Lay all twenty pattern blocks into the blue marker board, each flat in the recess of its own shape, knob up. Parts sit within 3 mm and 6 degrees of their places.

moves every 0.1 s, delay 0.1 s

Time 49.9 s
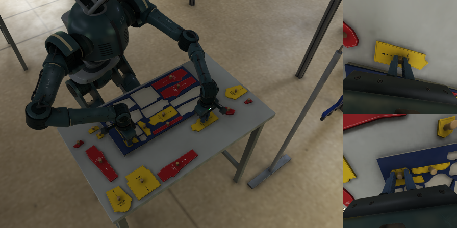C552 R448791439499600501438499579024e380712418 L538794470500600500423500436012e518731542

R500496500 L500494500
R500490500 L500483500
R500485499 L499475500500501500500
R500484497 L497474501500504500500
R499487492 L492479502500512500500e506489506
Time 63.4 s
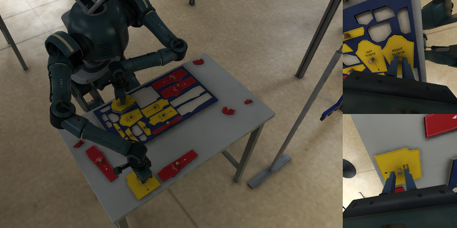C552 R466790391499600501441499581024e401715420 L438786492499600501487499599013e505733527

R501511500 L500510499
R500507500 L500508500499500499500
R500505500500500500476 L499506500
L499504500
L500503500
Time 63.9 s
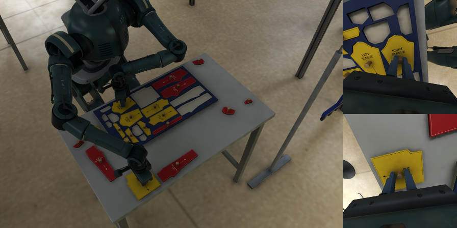C552 R467794391499600501441499581016e401717420 L438790492500600500487500599013e504734527

L500502500
hold
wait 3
L500501500500500500511
hold
hold
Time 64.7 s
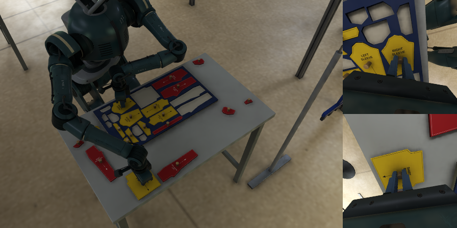C552 R467794391499600501441499581012e401717420 L438791492500600500487500599017e504735528

hold
R500493500 L500496500
R500483500 L500489500
R500475501500501500500 L502485501
R499474504500502500500 L504484503500498500500
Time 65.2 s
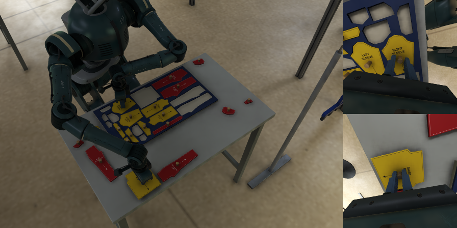C552 R467789391499600501441499581012e400714420 L438788492500600500487500599024e505733527

R499479513500505500500 L511487510500493500500
R500486526500510500500 L522491518500487500500
R499492539501515500500 L533496528500481501500
R499495550501519500500e488489499 L543498535500476501500
R499498556500522500500 L548499540501473500500
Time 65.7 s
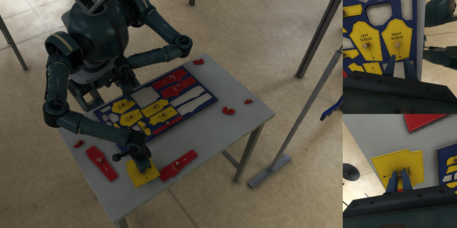C552 R466781404500600501456499590012e394709419 L449783501499600500466500594024e517732541

R500499558500523501500 L549500541501472500500
R499500558501523500500 L549500541500472500500
R499501559501523500500 L550500541500472500500
R499500559501524500500 L550500541501472499500
R500500558500524500500 L550501541501472499500e509487578
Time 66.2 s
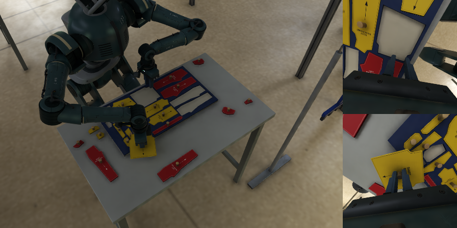C552 R466781435499600501496499600012e396706419 L475783523499600500424500565024e531731577

R500500557500523500500 L550501541501472500500
R499500558501523500500 L550500541500472500500
R499499558501523500500e529497508 L549500541500472500500
R499500558501524500500e535496512 L549500541500472500500
R499500559500524500500 L550500541501471500500
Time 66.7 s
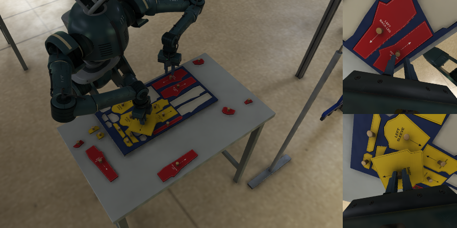C552 R465780465499600501536500593012e409705422 L501783544499600500402499519024e525722618

R499500558500523500500 L549500541501472499500
R500499558501523500500 L550500540501472499500
R499500557501523500500 L549500540500472500500
R499502553501521500500 L545501537500475500500
R499504545501518501500 L539504532500479499500
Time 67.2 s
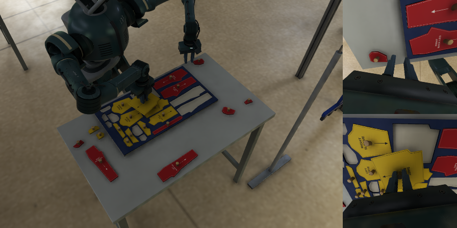C552 R465781495499600500571500571012e431706434 L526783565499600500405499468024e512715639

R500505532500514500500 L527506522500484499500
R500506518500508500500 L516506513500490500500
R500506508500504500500 L507506506
R500507503e504501504 L502507502
R500506500 L500506500
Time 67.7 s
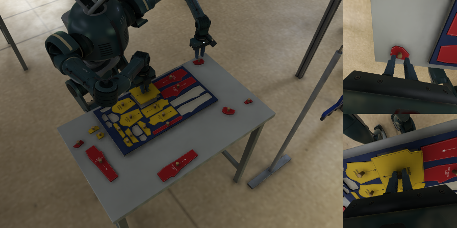C552 R464783508499600500582501557012e438708440 L537786574499600500413499450024e509714641

L500503499
hold
R500500500
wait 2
R500505500 L500506500
R499510501 L499511500
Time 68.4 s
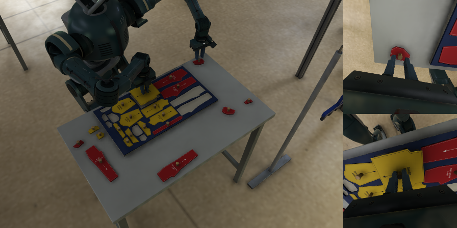C552 R464785507499600500582501557012e439709440 L537787574499600500413499450024e509714641

R499512501 L499513501
R500510500 L500511500
R500507500 L500508500
R500506500 L500504500500500500476
R500505500
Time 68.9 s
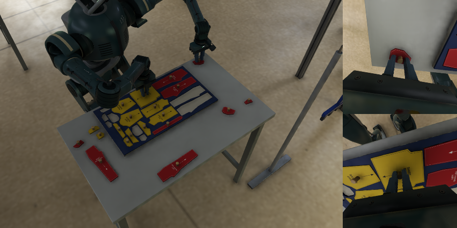C552 R464790508499600500582501557012e439712441 L537793574499600500413499450024e510715640

R500503500
hold
R500501500
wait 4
R500501500500500500511
hold
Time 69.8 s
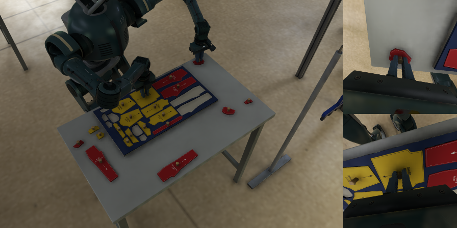C552 R464791508499600500582501557012e439712441 L537793574499600500413499450012e510715640

hold
hold
R500496500 L500494500
R500489500 L500483500
R500485499 L499475498
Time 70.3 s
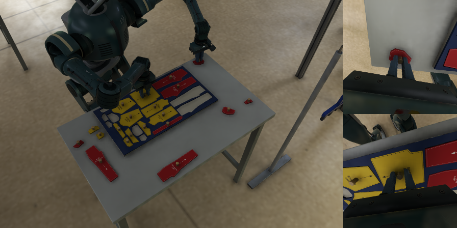C552 R464790508499600500582501557023e439711441 L537791574499600500413499450012e509715641

R499485497500499500500 L497474496500501500500
R496487489500496500500 L492479488501504500500
R493491480500493500500 L485486477501508500500
R489495470500490500500 L476492464500512500500
R485498462500487500500 L469496454500516500500e527510469
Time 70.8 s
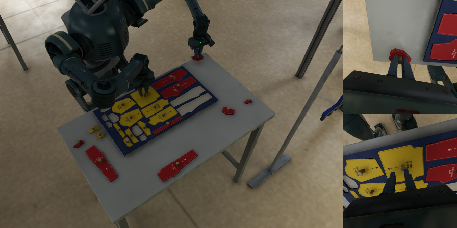C552 R462784502499600500578500563023e432707434 L532781567500600501410500457012e513716637

R482499458500485500500 L465499448500518500500e531512459
R480500457500485500500 L465500446500518500500e532511450
R480500458500485500500 L464501447500518501500e529512445
R478501460500485500500 L464500447500518501500
R476500462499484500500e451495486 L464500447500518500500
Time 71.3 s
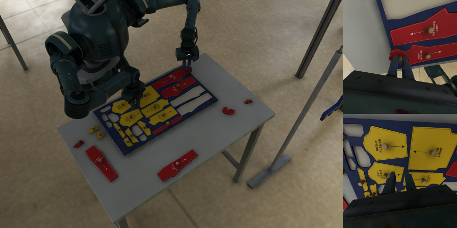C552 R452783480500600501558499581023e407705422 L514780540499600501401500489012e529722610

R473500463499484500500e448495489 L464500446499519500500
R471500464500484501500 L464500446499519500500
R469500467500485501500 L464500447500518500500
R466500469499485500500 L464500446500518500500
R464500471499484500500 L464500446499519500500
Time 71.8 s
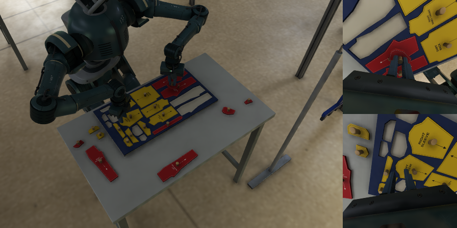C552 R438783462499600501534499594023e377705418 L495780512500600501402499522012e532727573

R462500473500484500500 L463500446499519500500
R459500474500485501500 L463500446499519501500
R457500477500485500500 L464500447500518501500
R455501478500484500500 L464500446499518500500
R454500479499484500500 L464500446499519500500e464494448
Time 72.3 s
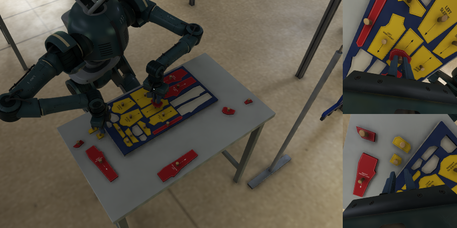C552 R417783448500600502506498600023e343713430 L477780483499600501415499553012e519728541

R453500480499485501500 L465500447499519500500
R457502482500486501500 L468501451499517500500
R462505485500488501500 L472504458499514500500
R472506489500491500500 L481506470499510500500
R484506494500495500500 L490506482499506500500
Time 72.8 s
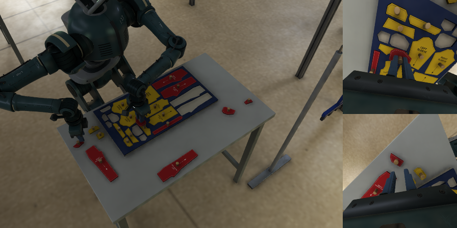C552 R395785439500600501482499598023e321720451 L460781459500600501435499576012e499726521

R493505498500497500500 L496507492
R498507500 L499508497
R500506500 L500506499
L501503500
hold
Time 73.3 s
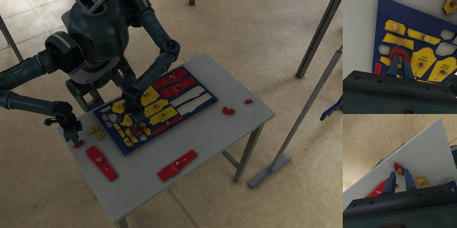C552 R392788438500600501478499598023e320720453 L458784455500600500437500578012e496727520

R500500500
hold
hold
R500506500 L500505500500501500500
R500511501 L500510500
R500512501 L500512500
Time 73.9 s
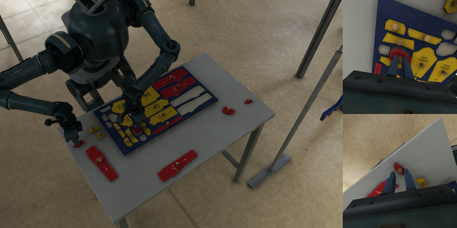C552 R392789438500600501478499598023e320720452 L458786455500600500438500578012e496728520

R501510500 L500510500
R500507500 L500507500
R500505500499500500477 L500505500
R500502500 L500504500
L500504500
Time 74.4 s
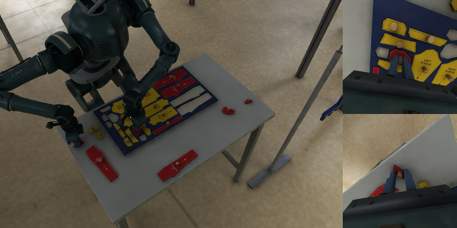C552 R392793438500600501478499598018e321719451 L458790455500600500438500578012e496730520

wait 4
L500500500
hold
hold
hold
L500500500500500500512
hold
